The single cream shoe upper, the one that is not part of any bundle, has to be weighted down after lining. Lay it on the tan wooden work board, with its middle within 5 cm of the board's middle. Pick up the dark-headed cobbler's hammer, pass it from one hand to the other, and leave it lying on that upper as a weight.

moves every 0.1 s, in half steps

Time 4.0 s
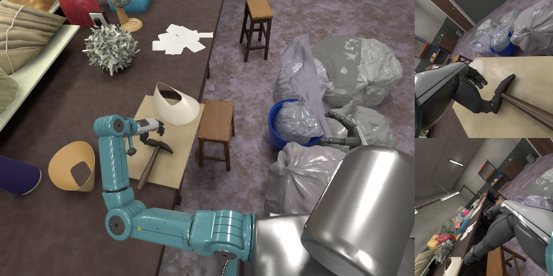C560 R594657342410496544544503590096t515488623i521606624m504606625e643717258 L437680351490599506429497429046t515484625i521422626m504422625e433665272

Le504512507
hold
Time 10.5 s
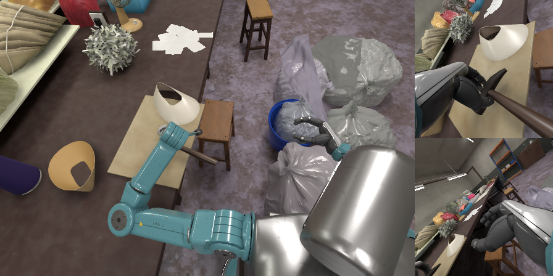C560 R570663344404513524525501597047t515516624i521577625m504578625e643712273 L455684345495600494563498423027t514473624i521428625m504434625e433664274

R432514510497482487500e505470553 L519504489500452497500
R434516511497482487500e500468552 L519504489499452498500
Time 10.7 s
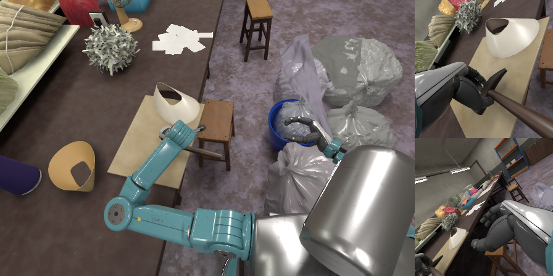C560 R563665345403518518518501598047t515516624i521578625m504578625e643709278 L457685344497600493576498435027t514473624i521428625m504434625e432658276

R432514510496482485500e501462554 L518504487499454498500
R432514510494482487500e505452559 L517508489500458497500
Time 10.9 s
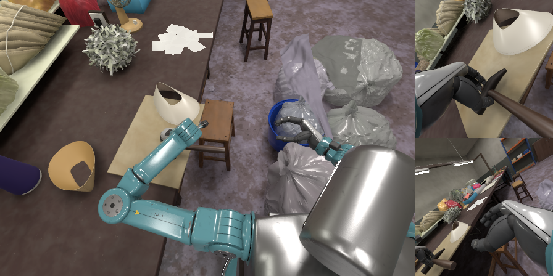C560 R555666346403523511512502599047t515516624i521578625m504578625e643705284 L459686342499600492585497448027t514473624i521428625m504434625e432648279

R435514510495482488500e504448557 L520516486502470499500
R434516511497482487500e487458550 L520522486502482499500
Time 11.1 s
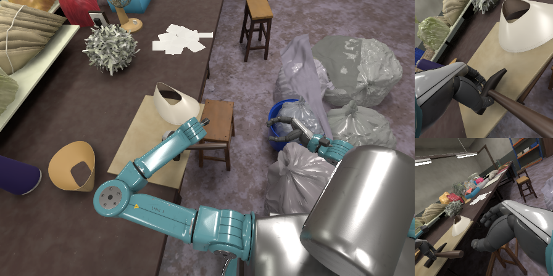C560 R548668347404527504505503600047t515516624i521578625m504578625e643700290 L461688341500600493591497459027t514473624i521428625m504434625e433640281

R432514510497482487500 L515522490499492498500
R437512509497482487500 L506520495
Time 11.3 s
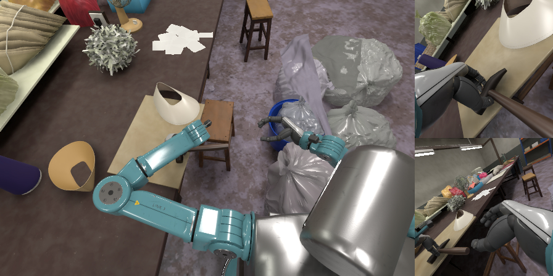C560 R541670347405532497499504600047t515516624i521578625m504578625e640696295 L462691340500600492592497462027t514473624i521428625m504434625e434638283

R461508507 L502510499
R486504502 L500502500502500499500
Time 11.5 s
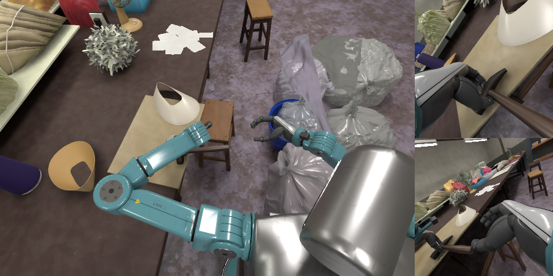C560 R536671348407535493494505600047t515516624i521578625m504578625e637694297 L462693339500600492592497462027t514473624i521428625m504434625e434638283

R500500500500500500500
hold
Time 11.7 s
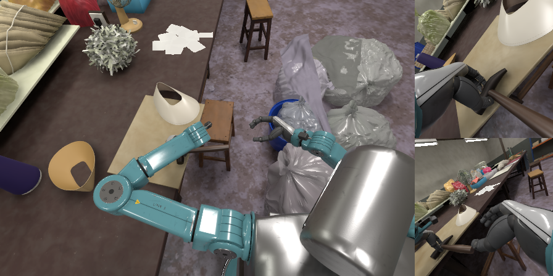C560 R536671348407535492494505600047t515516624i521578625m504578625e636694297 L462693339500600493593497462027t514473624i521428625m504434625e433639283

hold
L502498499t501484496i500511498m501505499
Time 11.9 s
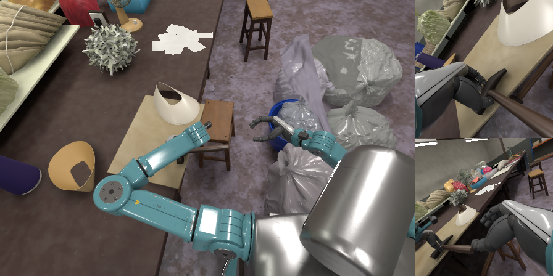C560 R536671348407535492494505600047t515516624i521578625m504578625e636694298 L462693339500600493593497462027t514473624i521428625m504434625e433639283

Lt501500500i500501500m500501500
L500498500t500501500i500499500m500499500
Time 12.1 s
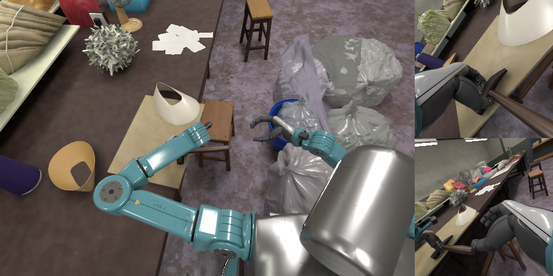C560 R536671348407535493494505600047t515516624i521578625m504578625e636694297 L462693339500600493593497462029t515475625i521428626m504434625e433639283

Lt500501500i500498500m500498500
Lt500501500i500498500m500497500
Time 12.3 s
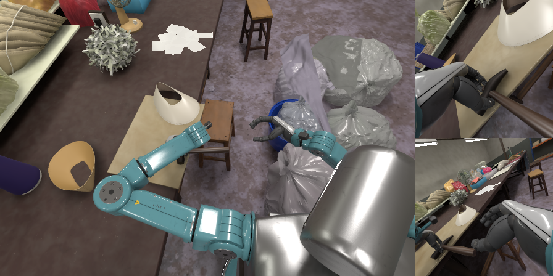C560 R536671348407535493494505600047t515516624i521578625m504578625e636694297 L462692339500600493592497462032t515476625i521426626m504432625e433639282

Lt500501500i500497500m500497500
Lt500509499i500492500m500492500
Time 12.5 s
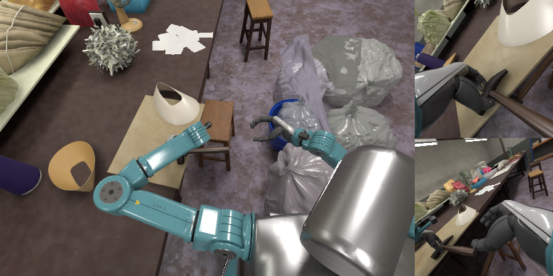C560 R536671348407535493494505600047t515516624i521578625m504578625e636694297 L462692339501600493592497462035t515477625i521424626m504430625e433639282

Lt500512499m500491500
Lt500509499i500496500m500492500
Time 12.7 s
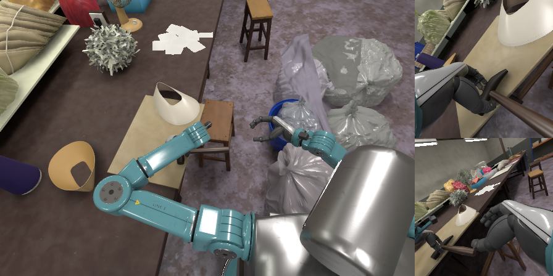C560 R536671348407535493494505600047t515516624i521578625m504578625e636694297 L462692339501600493592497462049t515485624i521419626m504424625e433639282

Lt500503500i500501500
Lt501499500
hold
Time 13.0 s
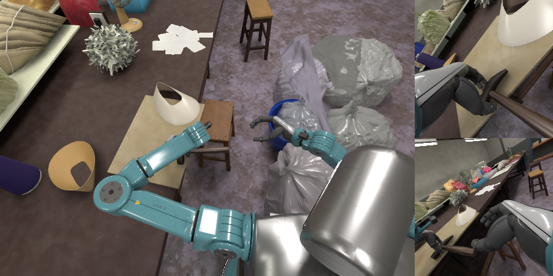C560 R536671348407535493494505600047t515516624i521578625m504578625e636694297 L462692339501600493592497462050t515486624i521420626m504421625e433639282

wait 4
L500502500
hold
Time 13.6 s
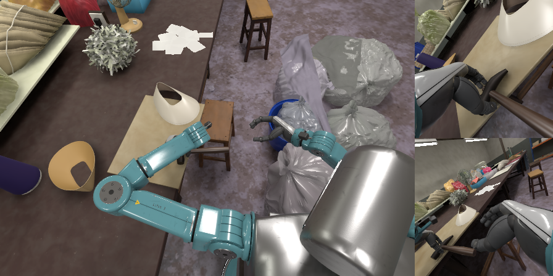C560 R536671348407535493494505600047t515516624i521578625m504578625e636694297 L462693339501600493592497462050t515486624i521420626m504421625e433639282

hold
hold
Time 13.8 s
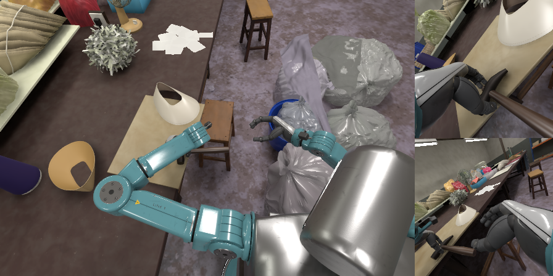C560 R536671348407535493494505600047t515516624i521578625m504578625e636694297 L462693339501600493592497462050t515486624i521420626m504421625e433639282

L500474500
R493502498 L500446503
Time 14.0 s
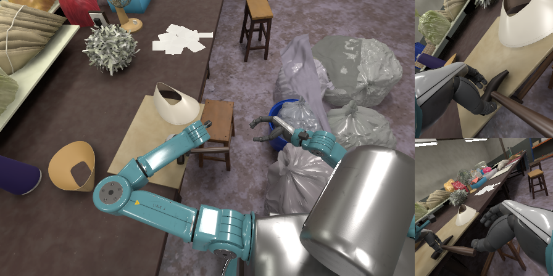C560 R536671348407535493494505600047t515516624i521578625m504578625e636694297 L462689340501600493593497462050t515486624i521421626m504421625e433639282

R465510496 L496426511502502499500
R432520494499500498500 L491426526505504493500
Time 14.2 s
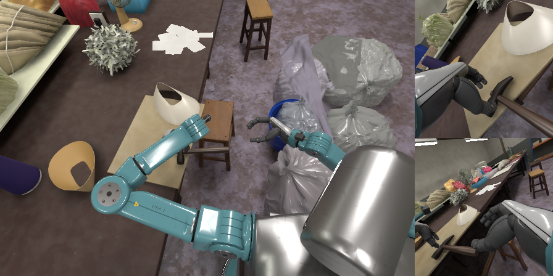C560 R531673348407535492494505600047t515516624i521578625m504578625e634694298 L462681341501600494592496461050t515486624i521421626m504421625e434636282

R414526491e442494512 L478450561510512484500
R411526491e454476523 L466478594515520477500
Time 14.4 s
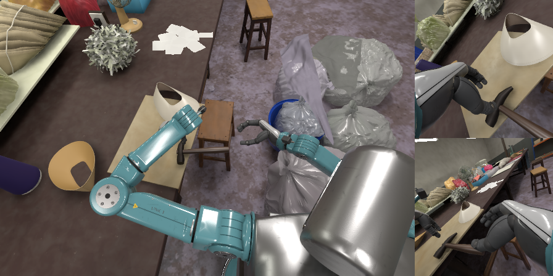C560 R522676346407536492494506600047t515516624i521578625m504578625e628694298 L460677349508600497590491456050t515486624i521421626m504421625e434636282

R413526492502500499500e462462529 L459494613519524473500
R414526491e456458529 L456500618521526472500
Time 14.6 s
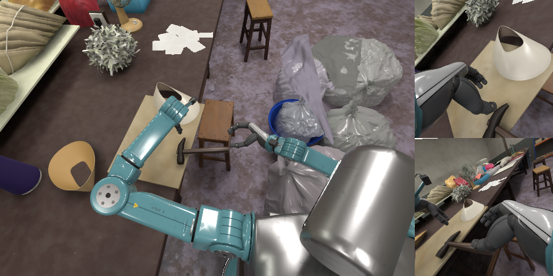C560 R513678346407536492494505600047t515516624i521578625m504578625e623690301 L456676361518598502584486448050t515486624i521421626m504421625e434636282

R417524491e450460524 L454502620524526472500
R418524493499500498500e445462518 L456504621522526471500
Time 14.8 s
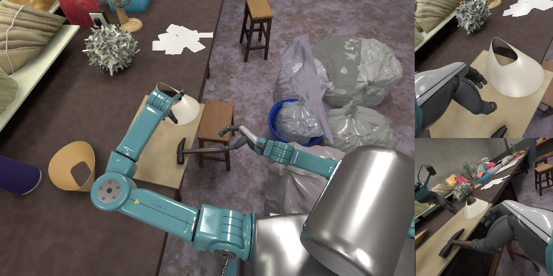C560 R504681345407536492494505600047t515516624i521578625m504578625e618686304 L451677373529595507577481439050t515486624i521421626m504421625e435634283

R420524495e441462513 L456504621522526471500
R424524493e441464508 L456500618524524472500
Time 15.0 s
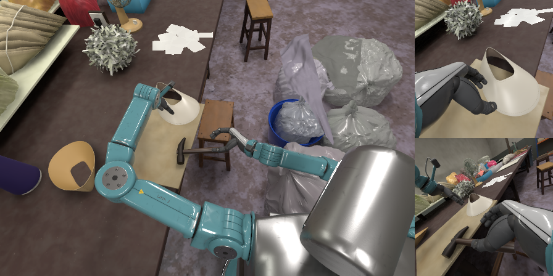C560 R496684344407537492493506600047t515516624i521578625m504578625e612682305 L447676386540591510568478430050t515486624i521421626m504421625e437629289

R440520493e450472503 L460500602522520476500
R452516496e459478501 L467500585517516480500
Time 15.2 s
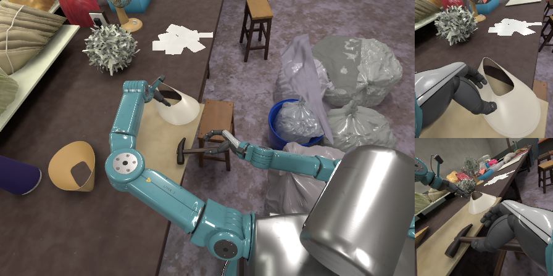C560 R490686343407537492494506600047t515516624i521578625m504578625e606679306 L444676396548587513561477424050t515486624i521421626m504421625e442628296

R458514496e463478500 L472502576517514483500
R469510497e472484498 L481504555512510487500
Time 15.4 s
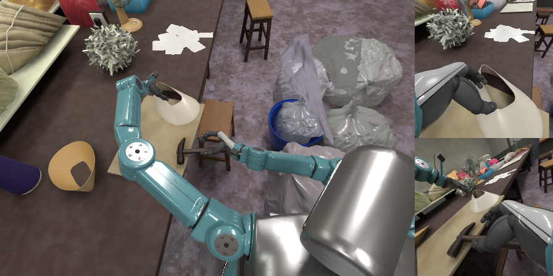C560 R485687343407537492494506600047t515516624i521578625m504578625e602677306 L441676403554583515556478420050t515486624i521421626m504421625e446630304

R486504499 L491504526
hold
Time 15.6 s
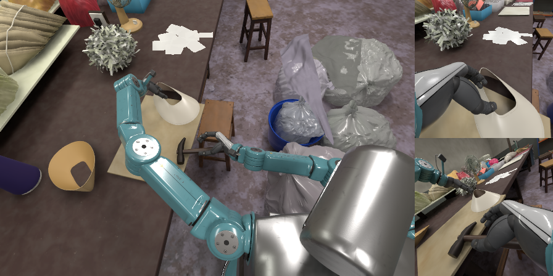C560 R484687343407537492494506600047t515516624i521578625m504578625e601676305 L441676405555582515555478419050t515486624i521421626m504421625e449632308

hold
L498504501
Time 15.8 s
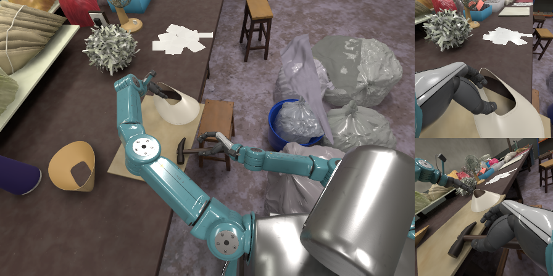C560 R484687343407537492494506600047t515516624i521578625m504578625e601676305 L441676405555582515555478419050t515486624i521421626m504421625e449632308

hold
hold
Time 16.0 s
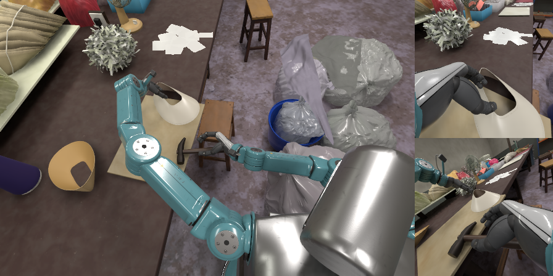C560 R484687343407537492494506600047t515516624i521578625m504578625e601676305 L441676405555582515555478420050t515486624i521421626m504421625e449632309

R496522501 L500500500t500497500i500504499m500503500
R493542501501500502500 Lt500491500i500509499m500509500
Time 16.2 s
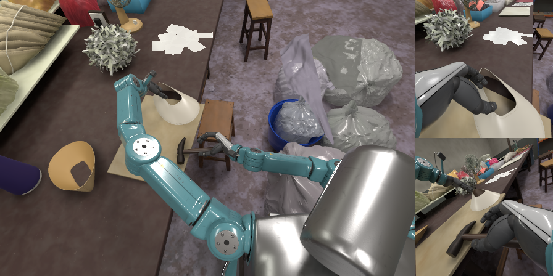C560 R484690343407537492494506600047t515516624i521578625m504578625e600677305 L441676405555582515555478420046t515484624i521423625m504423625e449632309

R494544500 Lt500488500i500512500m500512500
R498532501 Lt500489500i500511500m500512500
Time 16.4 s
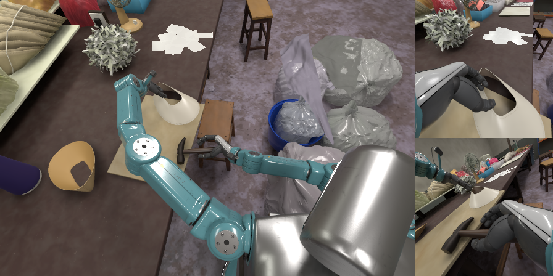C560 R483695343407536492494505600047t515516624i521578625m504578625e599680303 L441676405555582515555478420031t515477624i521430625m504431625e449632309

R500526500 Lt500490500i500510500
R500524500 Lt500492500i500505500m500505500
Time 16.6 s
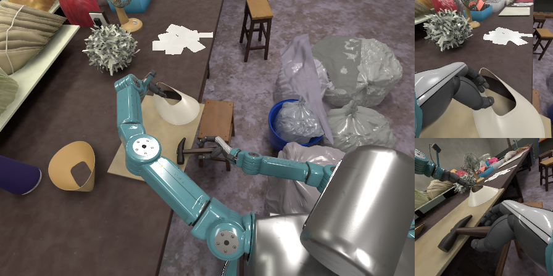C560 R483697343407536492494505600047t515516624i521578625m504578625e599682302 L441676405555582515555478420020t516471624i521436625m504436625e449632309

R500516500 Lt500498500i500504500m500504500
Lt500498500
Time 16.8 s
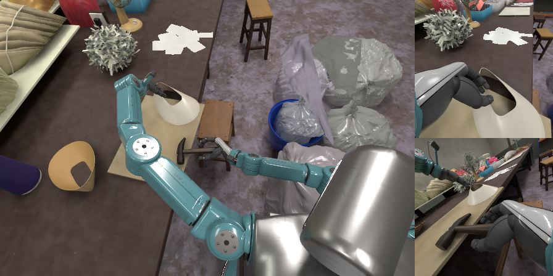C560 R483698343407536492494505600047t515516624i521578625m504578625e599683301 L441676405555582515555478420016t516469624i521438625m504438625e449632309

Lt500496499i500504499m501502499
Lt500499500i500501500m501500500
Lt500497499i500502499m500501499
Rt500506500i500495500m500495500 Lt499501501i500499501m500500501
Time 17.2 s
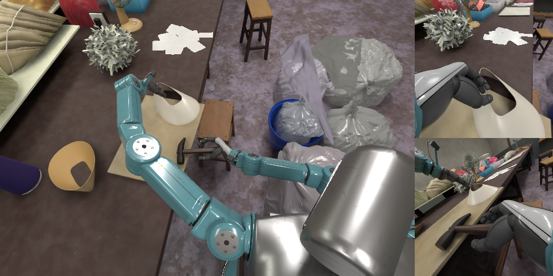C560 R483698343407536492494505600047t515516624i521578625m504578625e599683301 L441676405555582515555478420012t516467624i521440625m504439625e449632309

Rt500511500i500489500m500489500 Lt500498500i500501500m500501500
Rt500512500i500489500m500488500 Lt500493498i500504499m500502499
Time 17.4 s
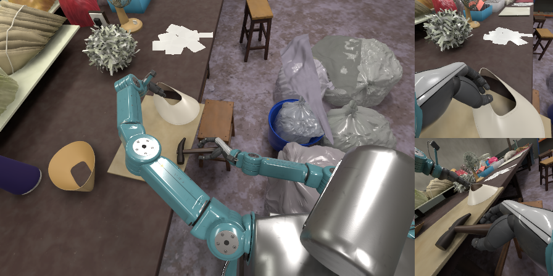C560 R483698343407536492494505600038t515520624i521573625m504573625e599683301 L441676405555582515555478420012t515467624i521440625m504439625e449632309

Rt500511500i500489500m500488500 Lt500501500i500499500m500499500
Rt500510500i500490500m500493500
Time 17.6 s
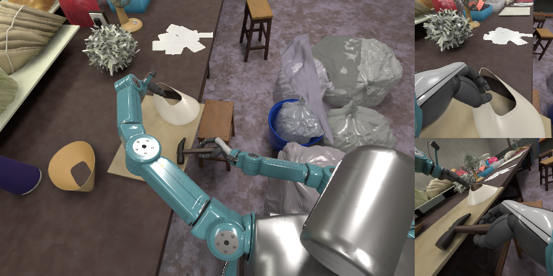C560 R483698343407536492494505600023t515527624i521566625m504566625e599683301 L441676405555582515555478420006t516463623i521442624m504440624e449632309

Rt500499500i500496500m500495500
Rt501500500i500501500m500499500
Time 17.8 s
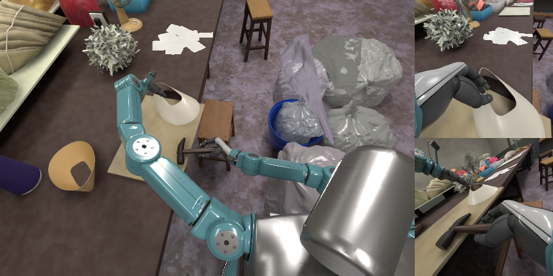C560 R483698343407536492494505600017t514529625i521561625m504562625e599683301 L441676405555582515555478420013t515467624i521439625m504439625e449632309

Rt502511497i500495498m500497499
Rt503522492i499487495m500494497
